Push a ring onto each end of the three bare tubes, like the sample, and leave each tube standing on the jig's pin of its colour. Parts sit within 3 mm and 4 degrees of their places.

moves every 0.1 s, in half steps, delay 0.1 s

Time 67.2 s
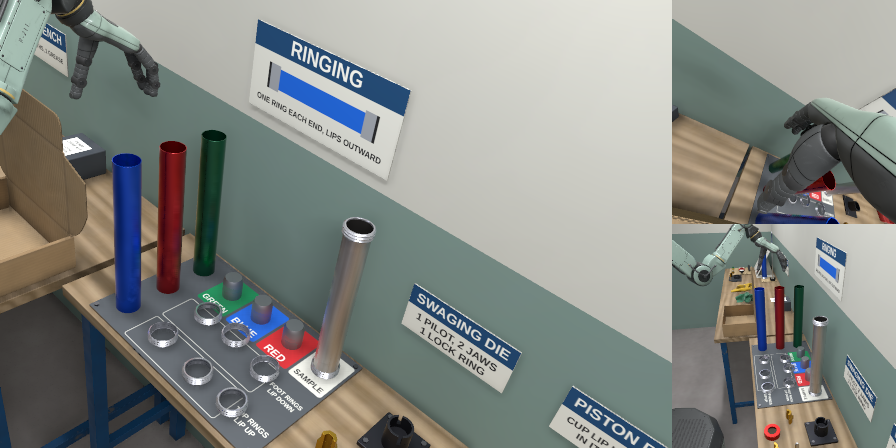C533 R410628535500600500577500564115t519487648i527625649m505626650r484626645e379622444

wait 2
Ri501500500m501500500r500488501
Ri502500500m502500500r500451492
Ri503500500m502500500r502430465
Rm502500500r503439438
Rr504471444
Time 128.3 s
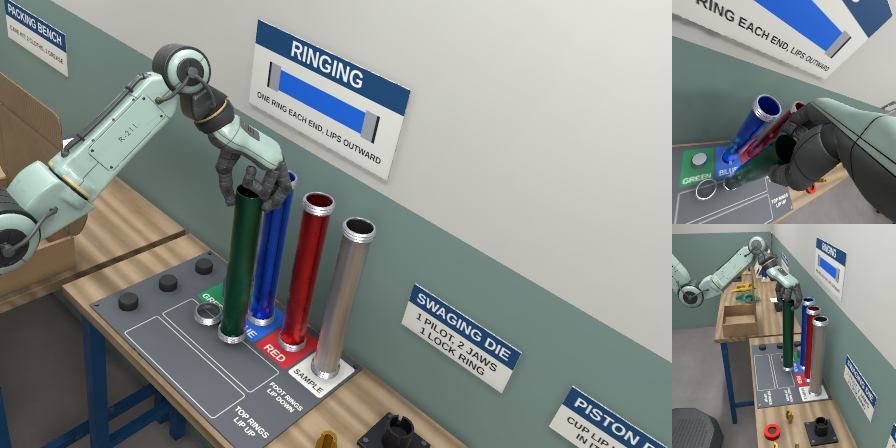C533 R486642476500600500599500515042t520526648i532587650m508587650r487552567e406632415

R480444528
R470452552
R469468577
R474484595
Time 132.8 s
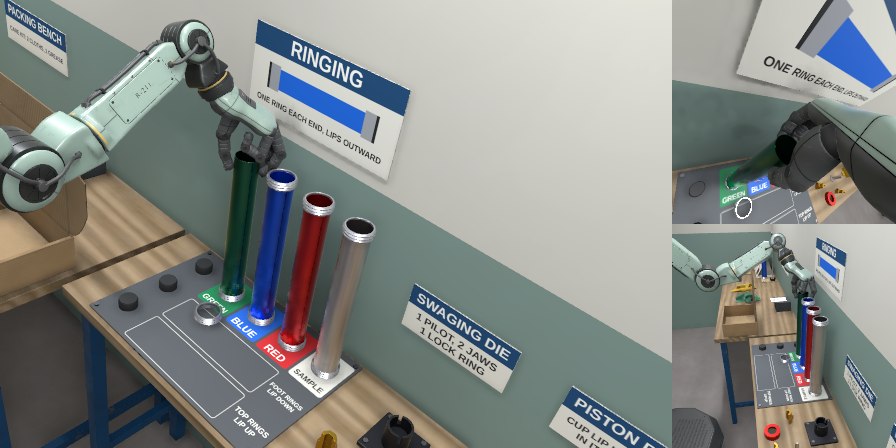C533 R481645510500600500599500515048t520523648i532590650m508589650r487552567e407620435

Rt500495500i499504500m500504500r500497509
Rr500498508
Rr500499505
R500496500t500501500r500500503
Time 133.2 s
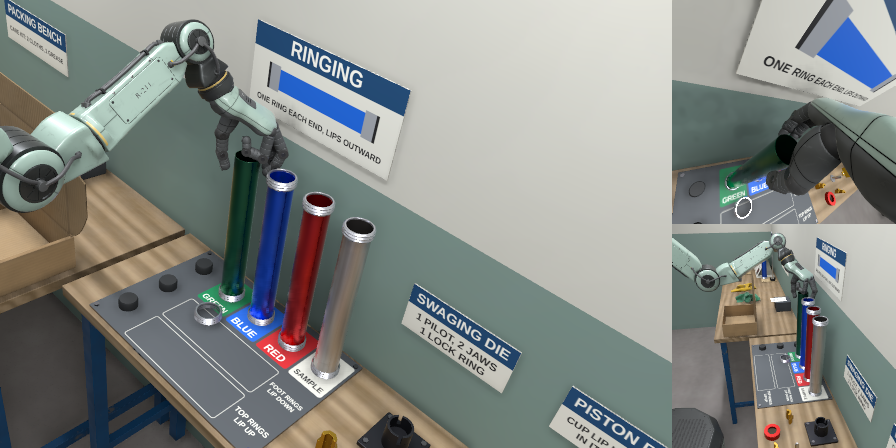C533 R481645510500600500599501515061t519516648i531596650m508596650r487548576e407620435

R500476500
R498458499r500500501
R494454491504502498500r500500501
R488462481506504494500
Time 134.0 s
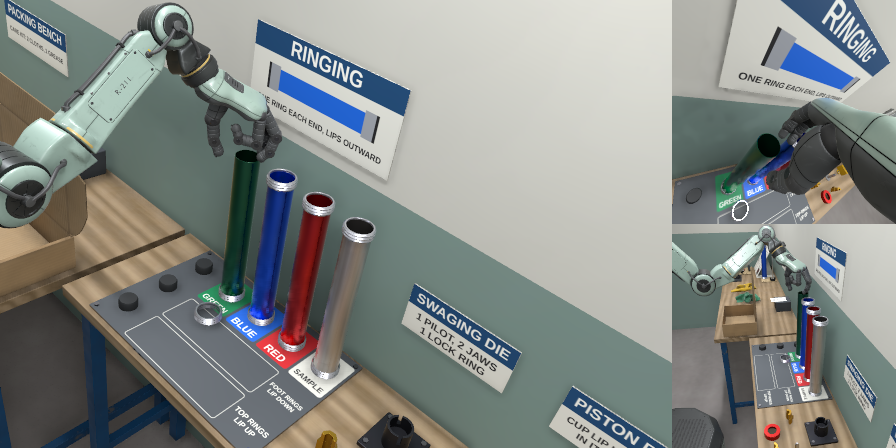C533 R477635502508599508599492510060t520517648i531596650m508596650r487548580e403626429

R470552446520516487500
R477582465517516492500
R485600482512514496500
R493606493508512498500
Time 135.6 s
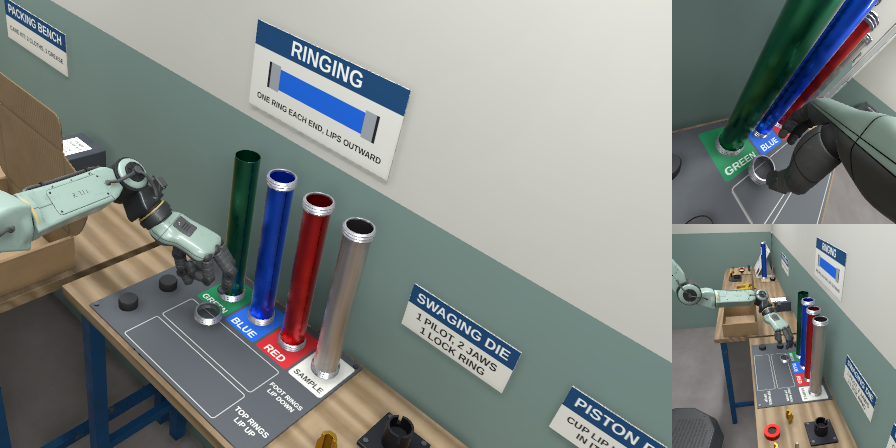C533 R468707491520598498594480474060t520517648i531596650m508596650r487548580e390635422

R500504500
hold
hold
R504510498501500506500t500498500i500502500m500503500
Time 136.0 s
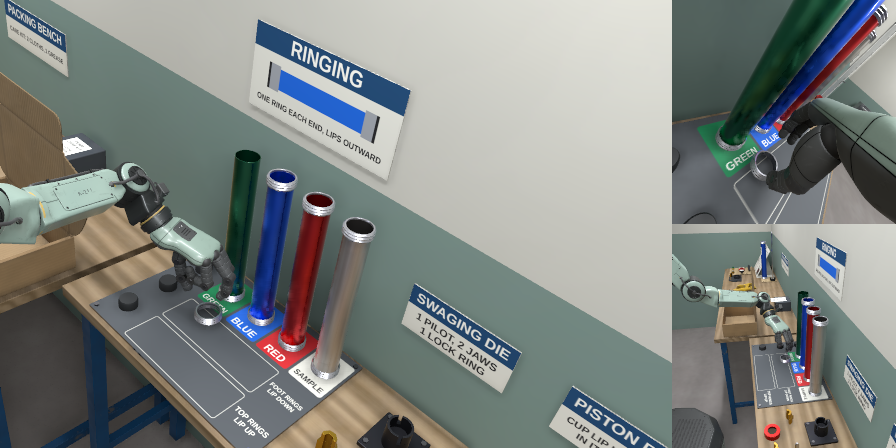C533 R468710491520598494594479473060t520517648i531596650m508596650r487548580e391633425

R509524496504500512500t500496500i500503500m500504500
R514532497506500518500i500503500
R515536495505500519500
R514536497505500515500
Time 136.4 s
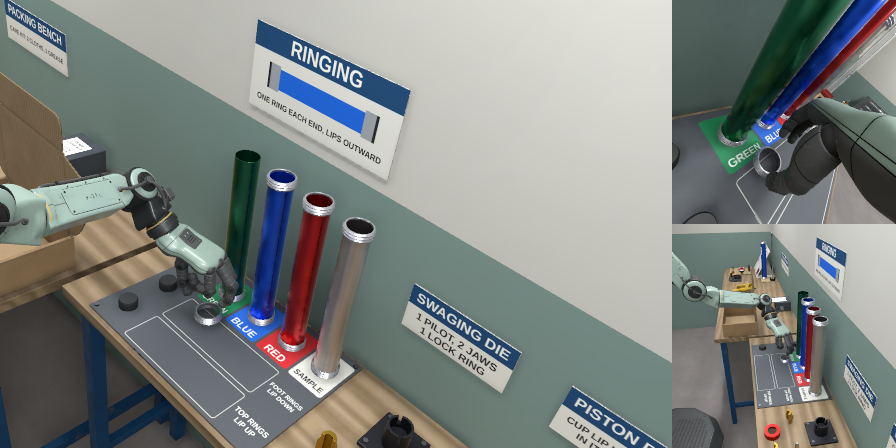C533 R469715490511599496595488472066t519514648i531599650m508599650r487548580e394632425

R508536498504500512500
R506532499504500509500
R501528498503500507500
R500516500
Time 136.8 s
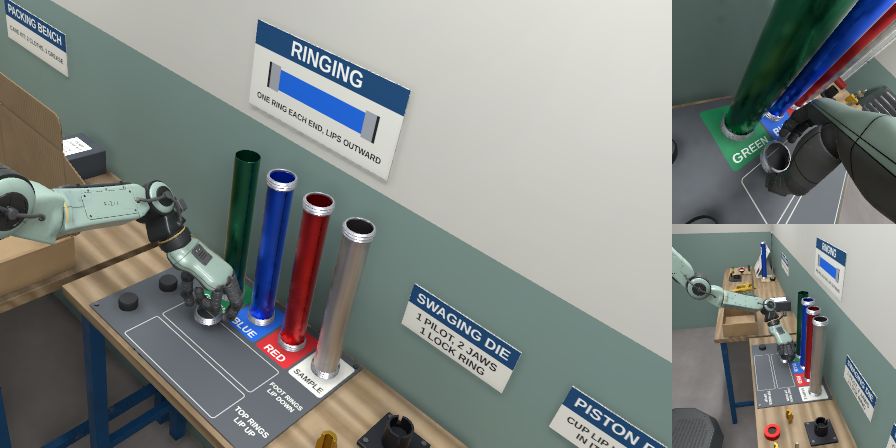C533 R471723490501600499596499472067t519513648i531599650m508599650r487548580e399628428

hold
R500498500500500500500
hold
Rt500503500i500498500m500498500
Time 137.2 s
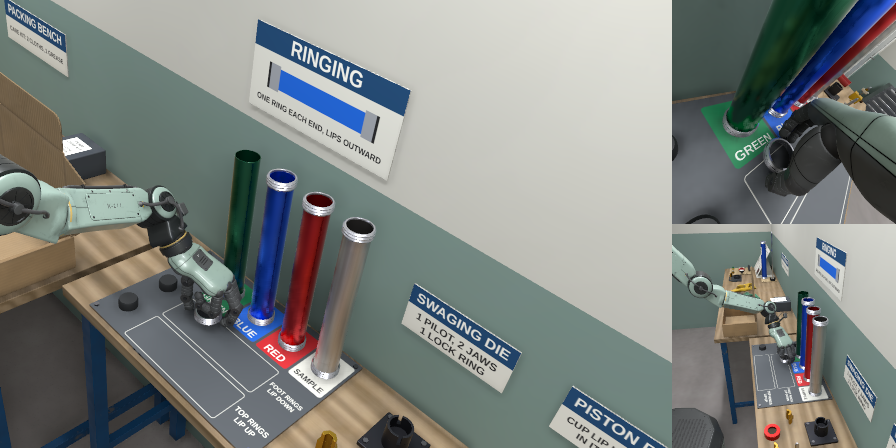C533 R471725490500600500596500472067t519513648i531599650m508599650r487548580e400627429

Rt500507500i500495500m500495500
Rt500510500i500492500m500491500
Rt500511500i500490500m500489500
Rt500502500i500499500m500499500
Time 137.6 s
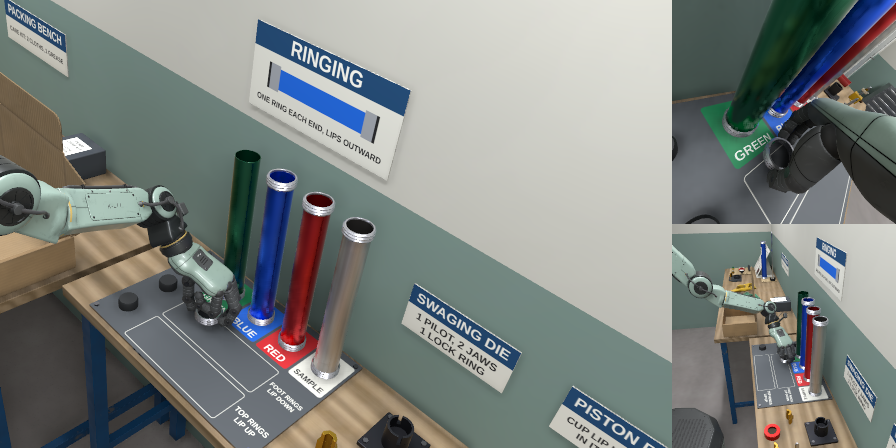C533 R471725490500600500596500472055t519520649i531593650m508593650r487548580e400627429

Rt501513498i499495499m500495498r500500498
Rt502526495i499489498m500490497r500500496
Rt503532492i498484497m500485495
R500496500r500500496
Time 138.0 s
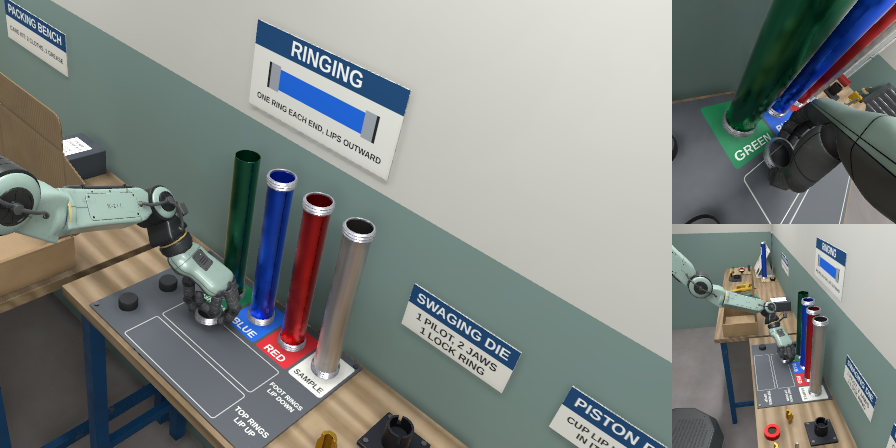C533 R471725490500600500596500472051t519522648i531593650m508592650r487548577e400627429

R500478500t503532492i498481497m499483496r500500497
R500458500501498498500m499483496r500500497
R497448501505496496500r500501497
R496446500510494492500r500501497
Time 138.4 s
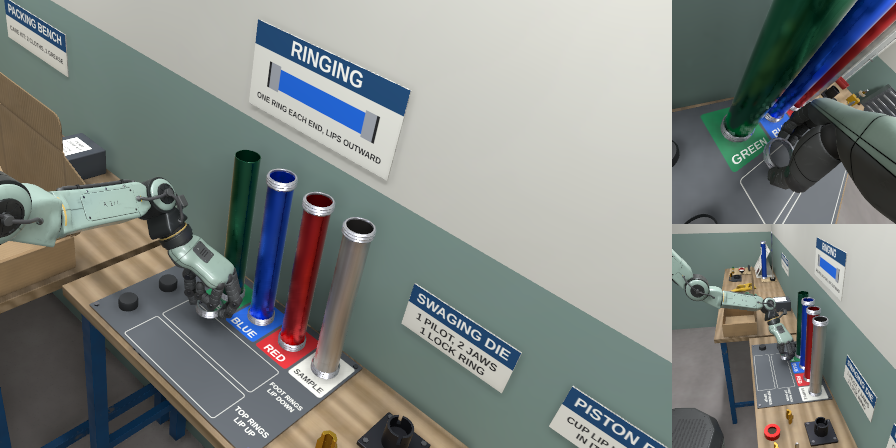C533 R471718490501600501596499473050t520522648i531592650m508591650r487548573e398630426

R494444501512494488500
R493438500513492487500i499483497m500485496r500501497
R492430502514490485500t502531492r500501497
R490422501517490484500
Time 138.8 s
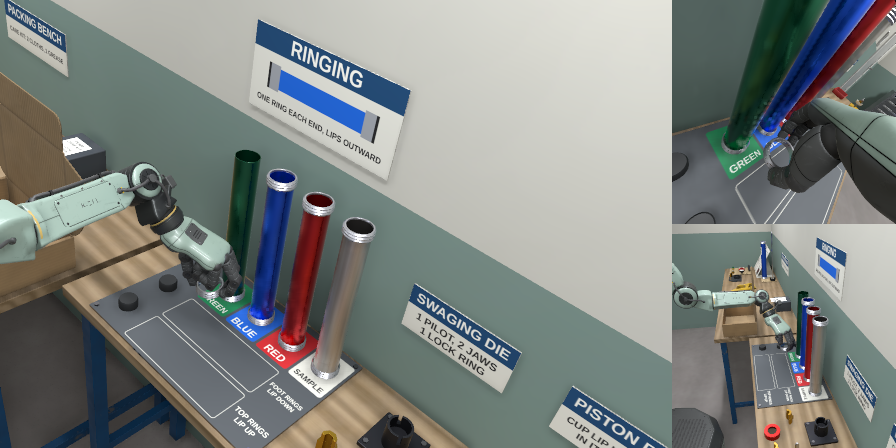C533 R470705490509599511597493478050t520522648i531592650m508591650r487550570e391637415

R490410501515488483500t502530493i498484497r500502498
R487402502512488484500
R486398500510488487500
R486400500506488490500m500486496
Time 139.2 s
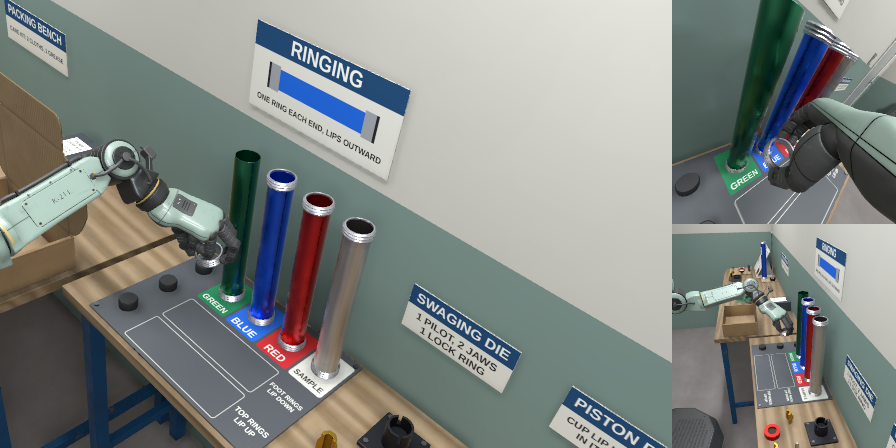C533 R468684491520595522598483485050t519522649i531592650m508591650r487552567e384642405

R486400500504488493500
R484400499501490494500
R484398499500490496500t503529493
R486398503498488496500
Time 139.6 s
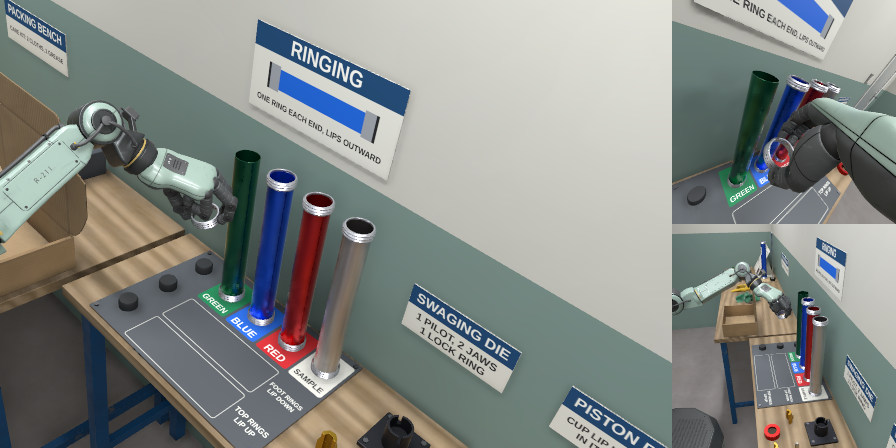C533 R465661491523594527597478493050t519522649i531592650m508591650r487552567e382643402

R494398510493488496500
R505404522490486494500
R522414540484484488500
R537430554481484486500
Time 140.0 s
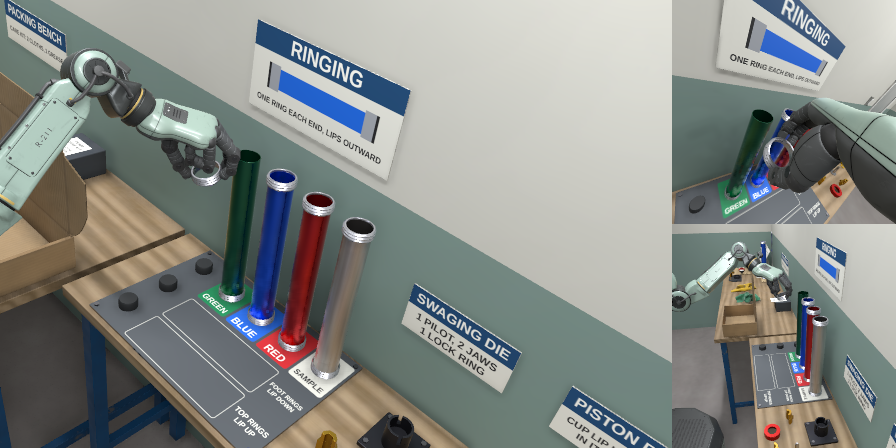C533 R464639494525594524596473505050t519522648i531592650m508591650r487552567e385641409

R548452563479486485500
R550474559479488485500
R543488548482490487500
R529496532489494491500
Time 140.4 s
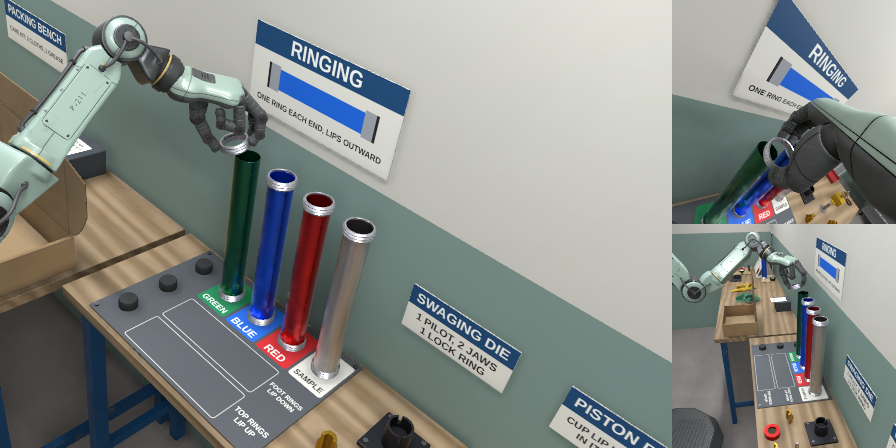C533 R475630506533594511592465520050t519522648i531592650m508591650r487552567e393633424

R513500513
hold
hold
R500500500501500498500
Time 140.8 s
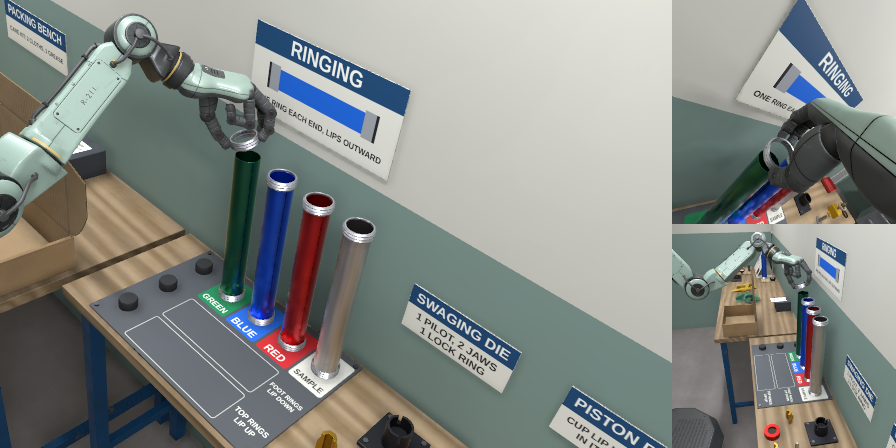C533 R478630509536593508590463522050t519522648i531592650m508591650r487552567e395630427

hold
hold
R501514498
R501526498
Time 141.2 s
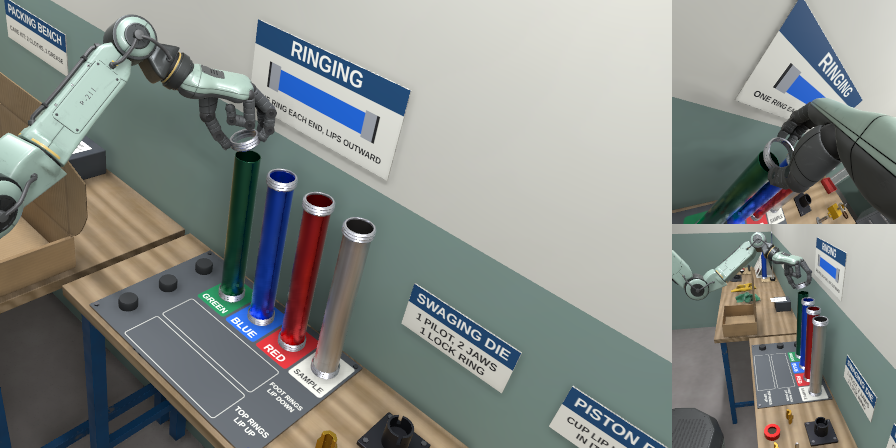C533 R478630509536593509590463522050t519522648i531592650m508591650r487552567e395630427

R501526498
R503518499501500503500
R506510501499500506500
R508504503497500508500
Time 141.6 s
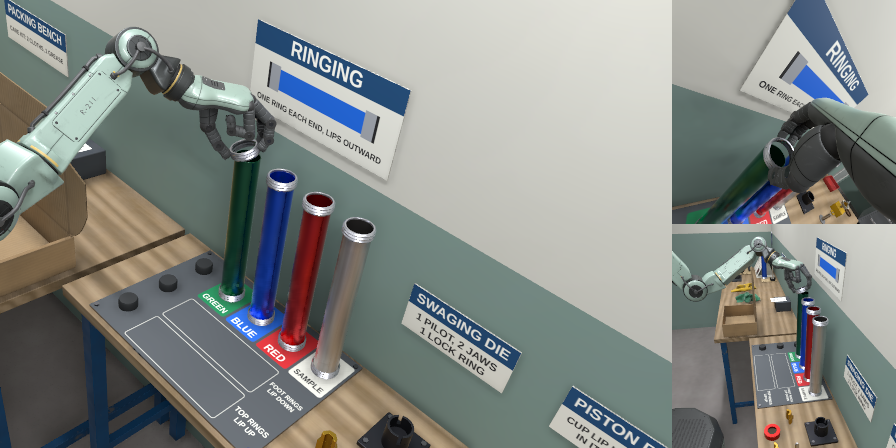C533 R478635509535593508591464522050t519522648i531592650m508591650r487552567e395632426

R510502504498500511500
R511500502498500515500
R511500502495500520500
R511502502494500522500
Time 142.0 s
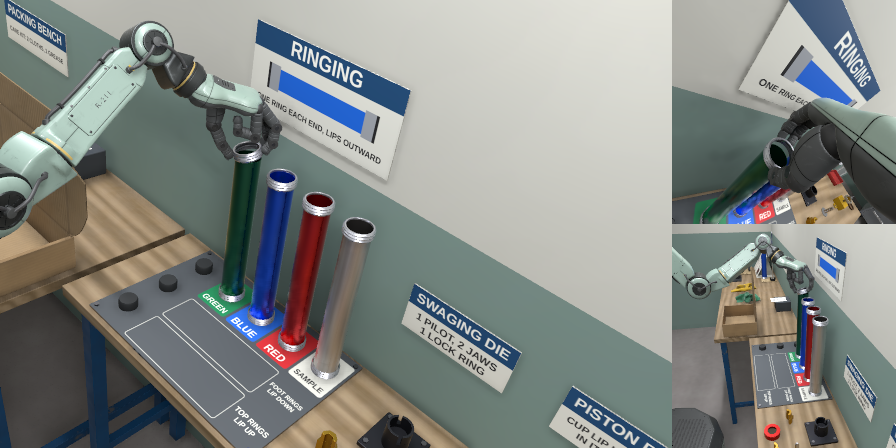C533 R480636509525597506594474523050t519522648i531592650m508591650r487552567e398629428

R511504502494500525500
R511504502494500525500
R508504503495500520500
R504506500497500517500
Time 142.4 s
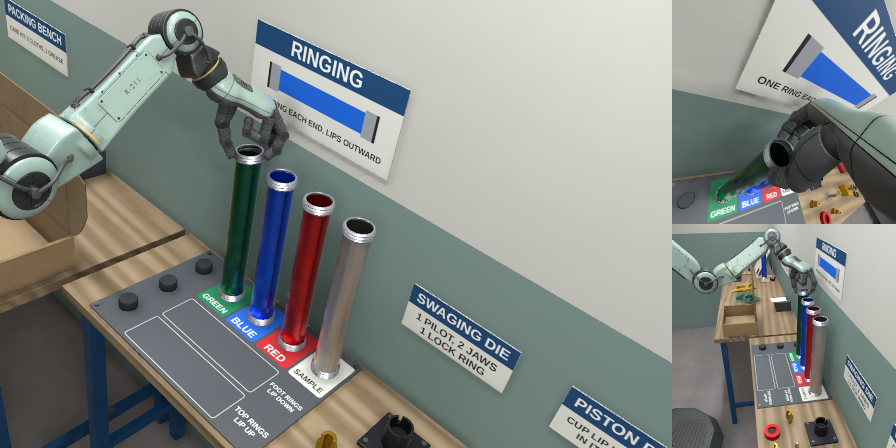C533 R482637510508600501597492524050t519522648i531592650m508591650r487552567e405622433

R498506499498500511500
R496504500499500506500
R497508498
R498512499
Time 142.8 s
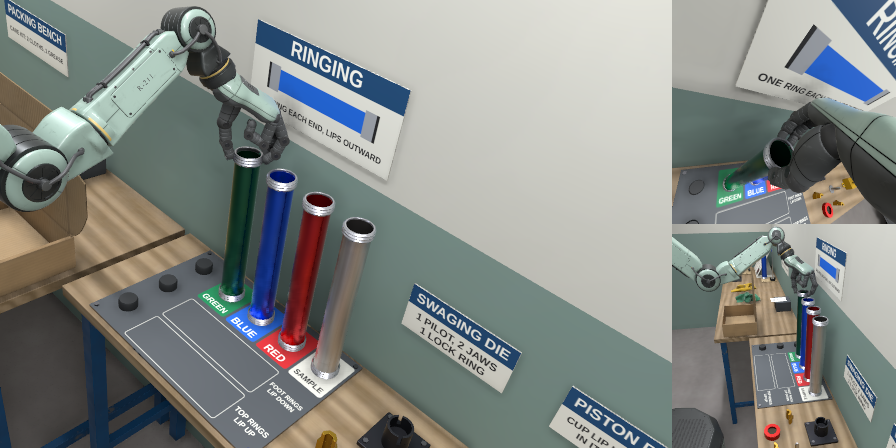C533 R481639510500600500597500524050t519522648i531592650m508591650r487552567e409620435

R498514499
R500512500
R500512500
Rt504530493
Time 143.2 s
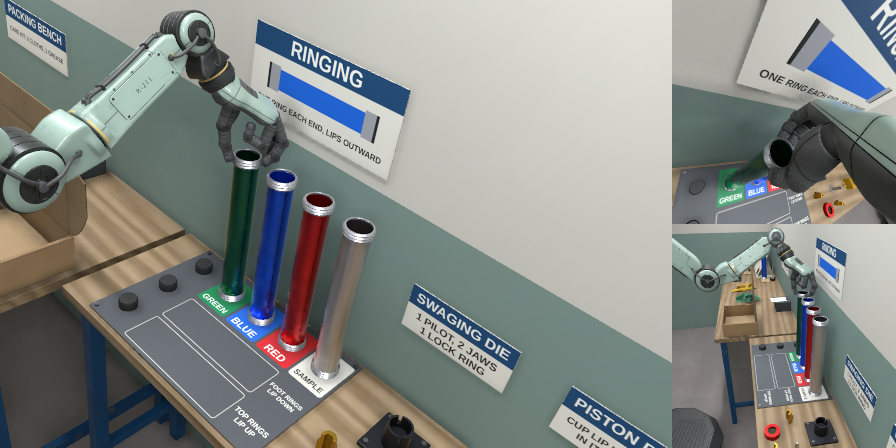C533 R481640510500600500597500524050t519522648i531592650m508591650r487552567e408620435

R500508500
R500504500
R500502500
hold
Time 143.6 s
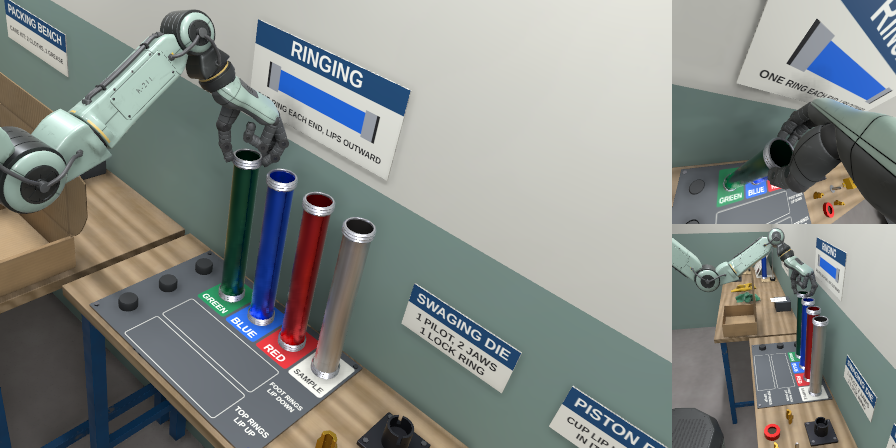C533 R481640510500600500597500524050t520522649i531592650m508591650r487552567e408620435

hold
Rt501516498i499492499m500493499
Rt499500500i500499500m500499500
Rt500499500i500501500m500501500
hold
Rt501500500i500501500m500501500
Ri500501500m500501500
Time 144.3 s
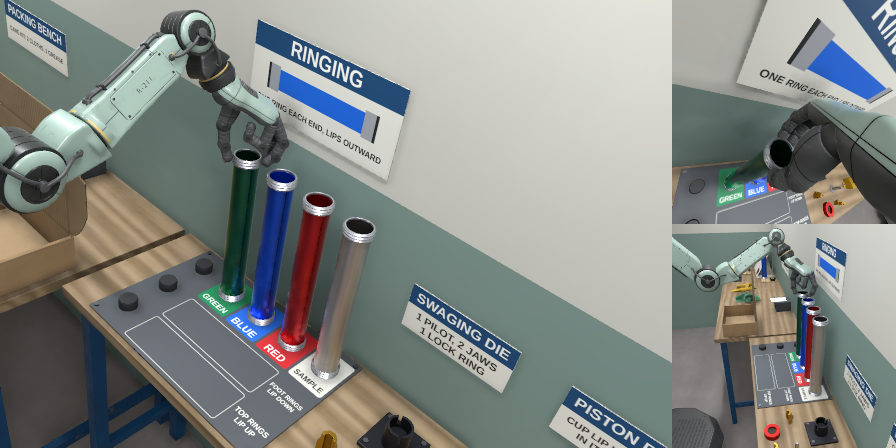C533 R481640510500600500597500524055t519519649i531593650m508593650r487552567e408620435

Rt500496500i500505500m500505500
hold
Ri500503500m500503500r500499501
Ri500499500m500499500r500498506
R500488500r500496508
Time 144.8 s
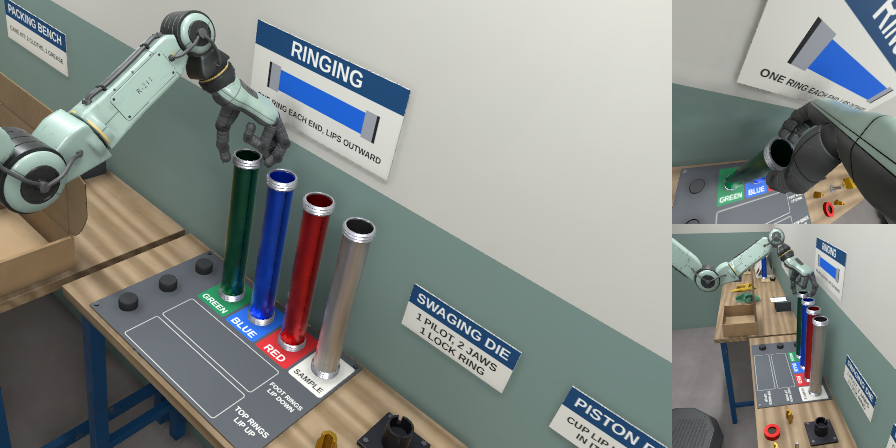C533 R481640510500600500597500524063t520516649i531598650m508597650r487552567e408620435

R499466497t500501500r500498509
R502452485505500496500r500499506
R509452463512502488500r500500504
R513452440518504483500
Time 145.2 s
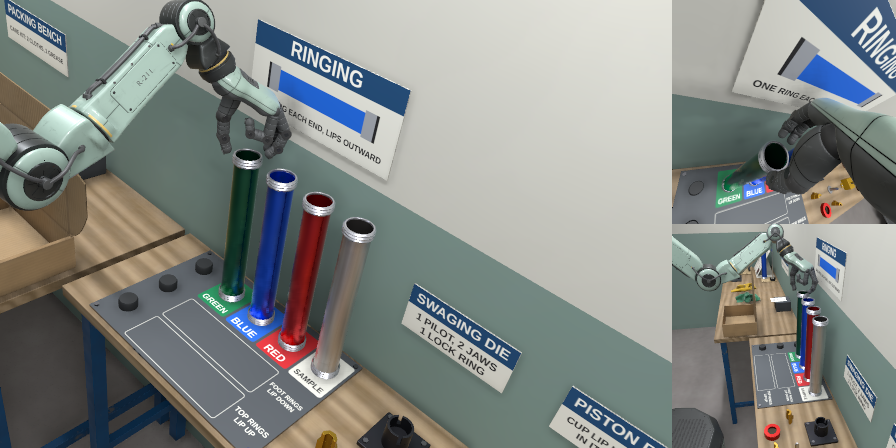C533 R481634508501600501597498524061t520516649i531596650m508596650r487549577e409620435

R519446424521506478500r500500502
R522446419524510477500
R522452422522514480500
R520464433516516486500
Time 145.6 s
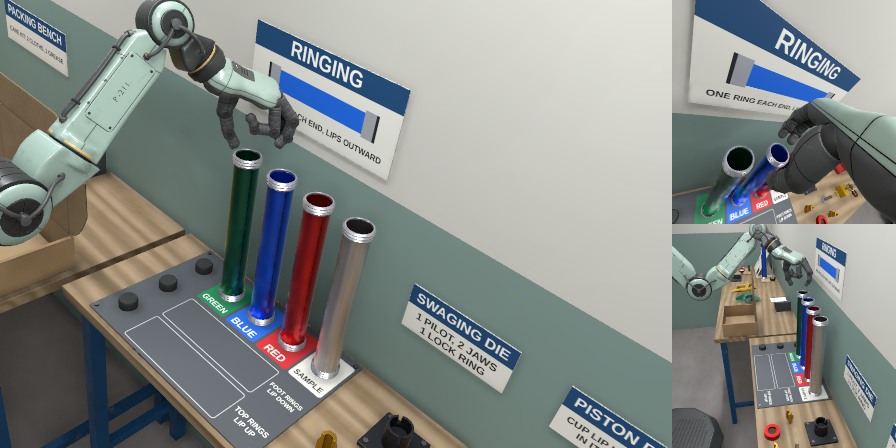C533 R486622494518597517596480517061t520516649i531596650m508596650r487548580e406628424

R516480447509516494500
R511492467503514499500
R504498486
hold
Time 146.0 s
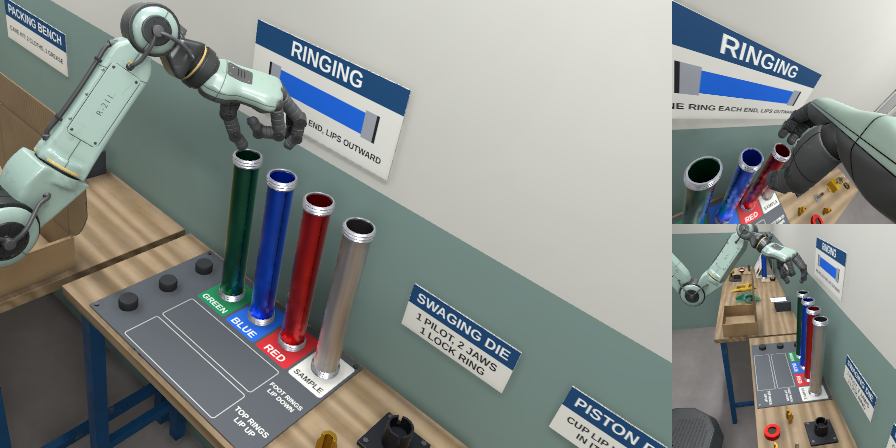C533 R490616482526594523596473504061t520516649i531596650m508596650r487549580e405632418

hold
hold
hold
hold
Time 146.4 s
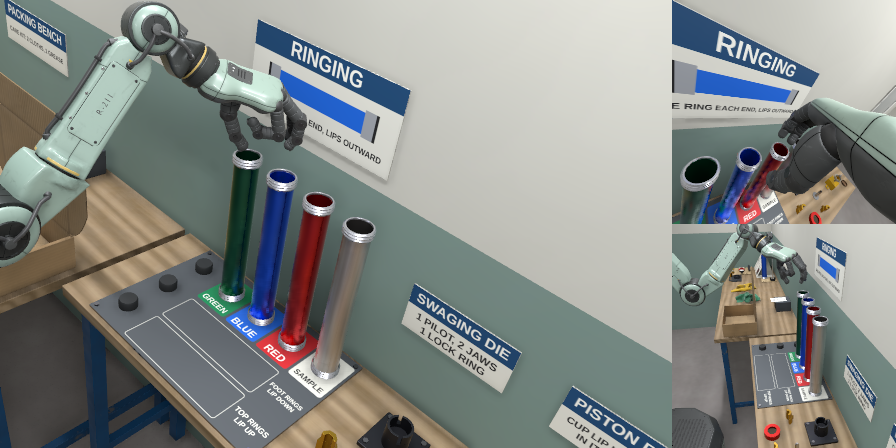C533 R490616482526594522596473504061t520516649i531596650m508596650r487549580e405632418

hold
hold
hold
hold
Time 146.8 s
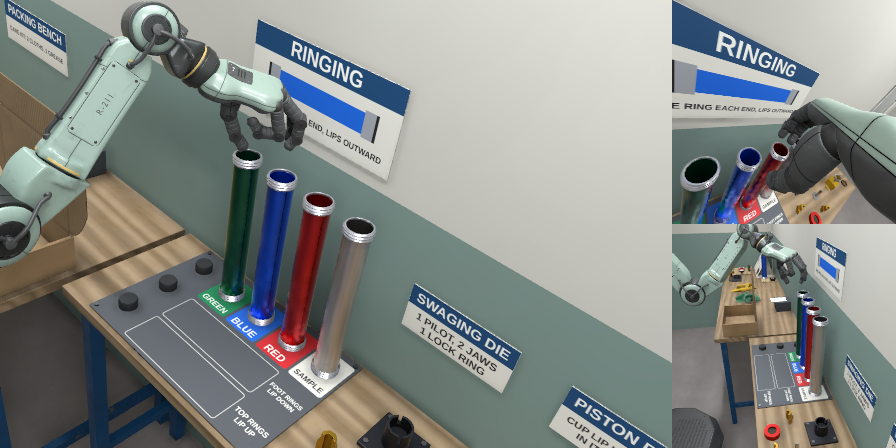C533 R490616482526594522596473504061t520516649i531596650m508596650r487549580e405632418

done
